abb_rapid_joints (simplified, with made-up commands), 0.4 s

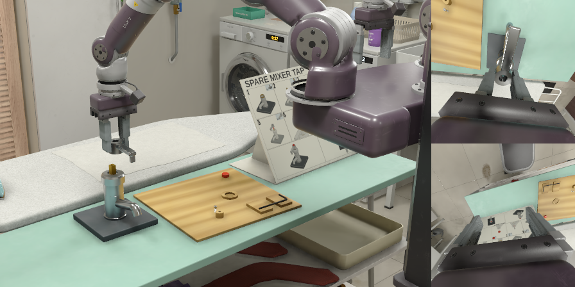R joints 9 0 17 132 0 31 -9, 309 -229 1220, 0 0 -100, 0 100 0, 94. L joints 26 50 24 64 0 41 -26, 500 404 1062, 0 0 -100, 0 100 0, 35. Torso joints 935. Base. Camera -834 1079 1621, 76 -55 -35, -58 -81 0
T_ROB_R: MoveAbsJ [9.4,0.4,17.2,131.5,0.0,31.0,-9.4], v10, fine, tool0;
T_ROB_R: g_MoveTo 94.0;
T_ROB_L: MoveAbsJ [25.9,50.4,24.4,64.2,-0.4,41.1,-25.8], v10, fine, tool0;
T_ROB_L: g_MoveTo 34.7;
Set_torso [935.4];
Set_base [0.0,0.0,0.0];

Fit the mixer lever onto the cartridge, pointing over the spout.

T_ROB_R: MoveAbsJ [9.4,0.3,17.2,131.6,0.0,31.0,-9.4], v10, fine, tool0;
T_ROB_L: MoveAbsJ [26.5,55.8,23.4,59.9,-0.7,40.6,-23.1], v80, fine, tool0;
T_ROB_L: g_MoveTo 0.0;
